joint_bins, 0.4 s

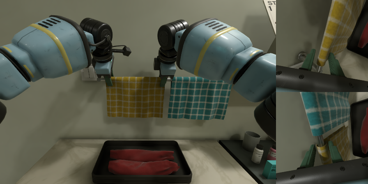R joints 150 2 -84 33 77 -81 -59, 758 -105 1165, 65 -1 -76, -76 1 -65, 35. L joints 152 6 -87 37 -99 80 -58, 756 122 1169, 66 0 -75, -75 0 -66, 36. Torso joints 300. Base. Head 0 15. Camera 240 0 1250, 97 0 -26, 0 -100 0

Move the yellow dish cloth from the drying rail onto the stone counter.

128 128 128 128 128 128 128 68 128 128 128 129 128 128 129 71 128 128 128 128 128 128
